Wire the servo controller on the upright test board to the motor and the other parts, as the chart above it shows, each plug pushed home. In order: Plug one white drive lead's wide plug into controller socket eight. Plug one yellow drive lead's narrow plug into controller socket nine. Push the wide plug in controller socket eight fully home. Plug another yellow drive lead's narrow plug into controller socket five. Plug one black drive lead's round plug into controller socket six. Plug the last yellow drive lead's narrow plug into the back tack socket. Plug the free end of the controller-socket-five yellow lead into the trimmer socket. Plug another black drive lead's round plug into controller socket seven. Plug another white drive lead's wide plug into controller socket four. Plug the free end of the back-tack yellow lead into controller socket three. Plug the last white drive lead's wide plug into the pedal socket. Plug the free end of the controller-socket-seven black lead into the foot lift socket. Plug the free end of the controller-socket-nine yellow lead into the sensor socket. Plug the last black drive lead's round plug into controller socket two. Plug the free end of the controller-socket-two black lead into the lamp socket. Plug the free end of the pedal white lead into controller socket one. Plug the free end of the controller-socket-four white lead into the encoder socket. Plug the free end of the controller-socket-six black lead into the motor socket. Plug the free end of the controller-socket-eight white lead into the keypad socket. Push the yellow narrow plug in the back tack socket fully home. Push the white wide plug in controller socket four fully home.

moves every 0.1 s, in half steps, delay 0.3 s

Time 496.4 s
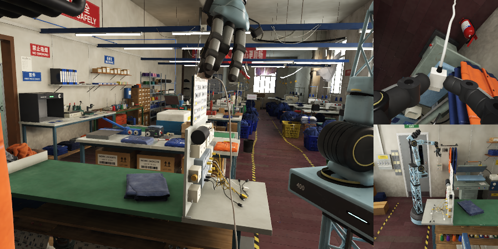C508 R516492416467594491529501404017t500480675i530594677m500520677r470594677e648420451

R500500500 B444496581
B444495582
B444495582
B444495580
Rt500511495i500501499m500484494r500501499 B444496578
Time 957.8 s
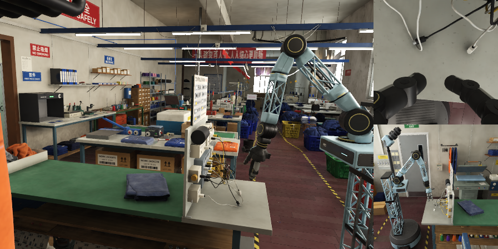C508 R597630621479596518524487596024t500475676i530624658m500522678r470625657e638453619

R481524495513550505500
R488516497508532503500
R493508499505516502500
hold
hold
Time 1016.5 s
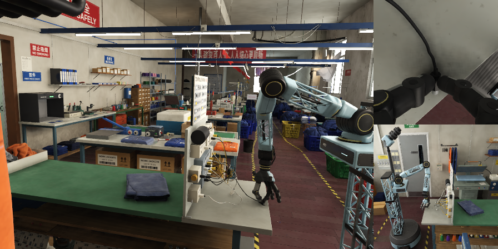C508 R618668624496599487593508535004t500485675i530600674m500513676r470600673e605498580

R500496500500496500500i500511491m500502501r500511491
R500490500500492500500t500501500i500507495r500507494
R500488500500490500500r500504496
R500488500500488500500i500502498
R500490500500488500500i500501499
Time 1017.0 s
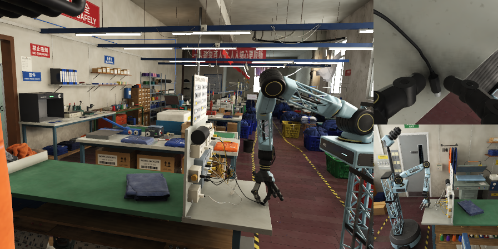C508 R618668624496599487593508537023t500475676i530621660m500521677r470621660e605497580

R500490500500488500500
R500490500500490500500
hold
hold
hold
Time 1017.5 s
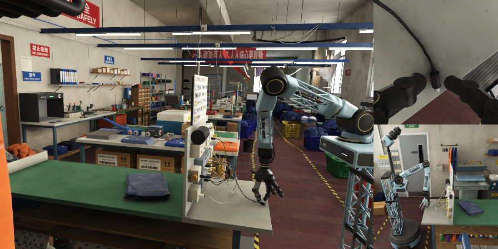C508 R618665624497599487588508547023t500475676i530625657m500522678r470624657e606494579

R501500497500492500500t500501500
R500502496497476499500
R499504492496466500500e497512488
R499506494496474500500e496514491
R500508496498484501500
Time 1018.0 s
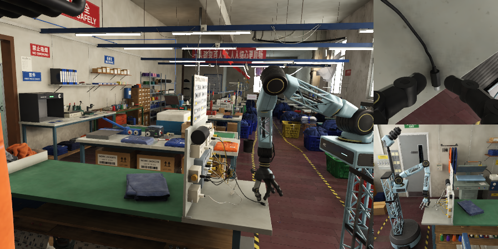C508 R618664624498599487585508552023t500476676i530625657m500522678r470624657e606495578

R502510499
R500512500
R500512500
R500510500
R500508500
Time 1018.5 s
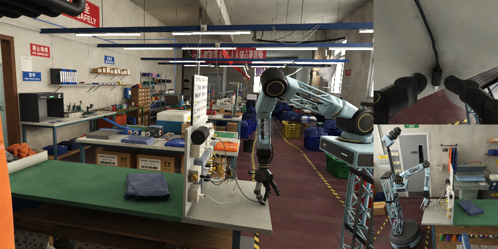C508 R618666623501599484575510565022t500476676i530625657m500522678r470624657e605497577

R500508500
R500508500
R501506502
R501504502
R500504500
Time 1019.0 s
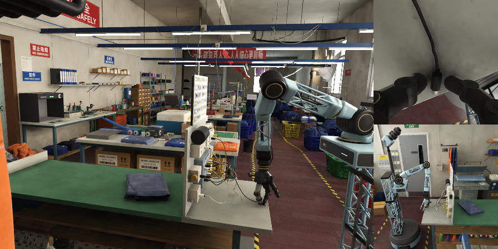C508 R618669623501599484575510565022t500476676i530625657m500522678r470624657e604500578

R500506500m500501501
R500500500
Rm500502502
hold
Rm500502501
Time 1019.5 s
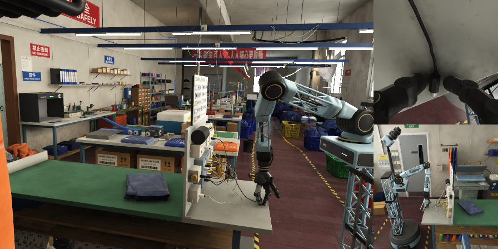C508 R619670623501599484575510565021t500476676i530625657m500520677r470624657e604501578

hold
Rm500503501
R499504498
R499508498
R499512498t500503500m500498501
Rt500505500m500497501
Rt500505500
Rt500505500m500498501
Rt500505500m500499502
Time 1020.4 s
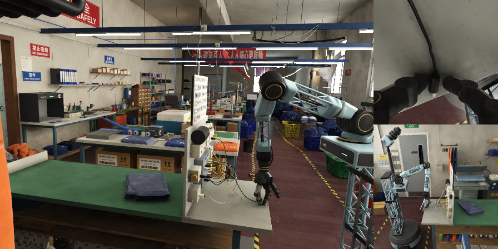C508 R619670623501599485575509565017t500478676i530625657m500518677r470624657e604501578

Rt500499500m500502502
Rt500504498i500498502m500497499r500499501
Rt500508496i500493506m500490496r500495504
Rt500512495i500493506m500485494r500493506
Ri500492506r500492506
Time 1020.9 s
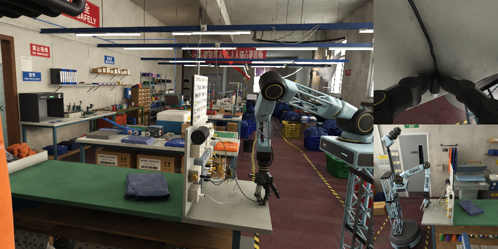C508 R619670623501599485575509565012t500481676i530624657m500516676r470624657e604501578

Ri500492506r500492506
Ri500492506r500492506
R499500498i500492505r500492505
R499490498i500492505m500487496r500492505
R499482498i500492505m500486495r500492505
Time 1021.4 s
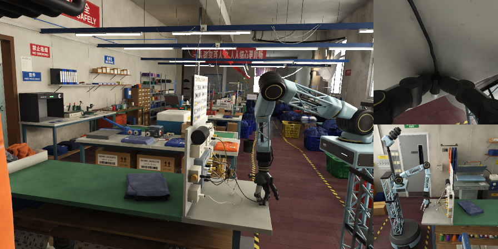C508 R619670623501599485575510565009t500483675i530613666m500515675r470613666e604501578

R500480500i500492505r500492505
R501486502i500492505r500492504
Ri500493504r500492504
hold
hold
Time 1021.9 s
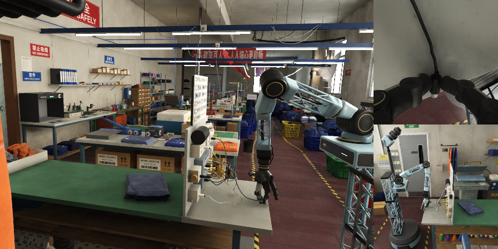C508 R618667623500599484575510565008t500483675i530602673m500515676r470601673e605498578

R506498504498506501500
R512498508497514503500
R520498511496526511500
R526498515493532514500e492508543
R531500517491534519500
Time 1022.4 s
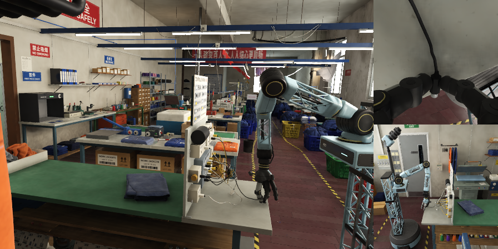C508 R620666624499599483578511561008t500483675i530598675m500515676r470595676e605497580

R531502517490534522500
R529504516491532524500
R526506515493528523500
R523510514494524522500
R518512512495520519500
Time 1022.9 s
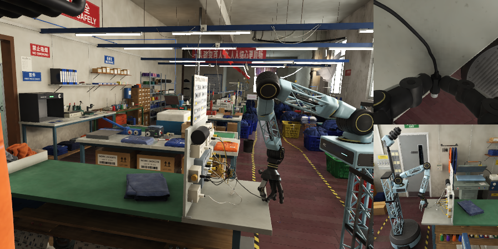C508 R626666627479596480589527537008t500483675i530598675m500515676r470595676e603501591

R512510508496516517500
R509506505499510512500
hold
hold
hold
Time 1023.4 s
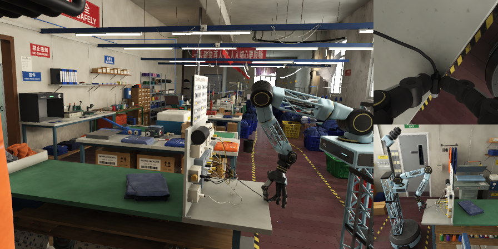C508 R630669630459589482588544518008t500483675i530598675m500515676r470595676e600512606

hold
hold
R500502500
R500506500
R500508500
R500506500
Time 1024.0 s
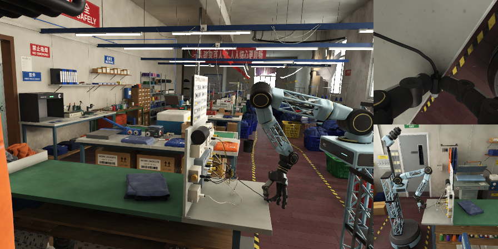C508 R630669630458589482588545517008t500483675i530598675m500515676r470595676e600514608

R500504500
R500504500
R500504500
R502504499
hold
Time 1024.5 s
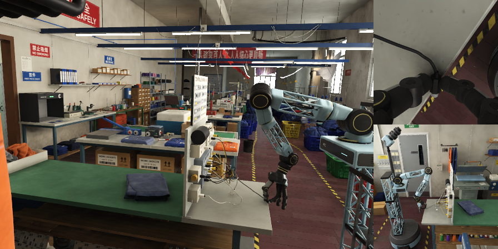C508 R630670630458589482588545517008t500483675i530598675m500515676r470595676e600515608

R502504499
R500500500
hold
hold
hold
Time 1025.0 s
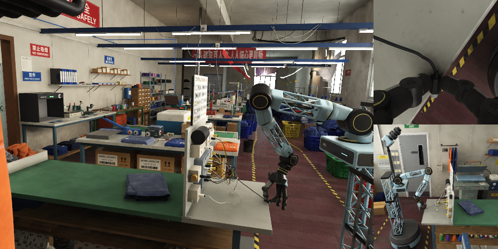C508 R630671630458589482588545517008t500483675i530598675m500514676r470595676e600516609

hold
hold
R499502498497500499500
R499504498496500500500
R498504501493498499500
R499506503493496499500
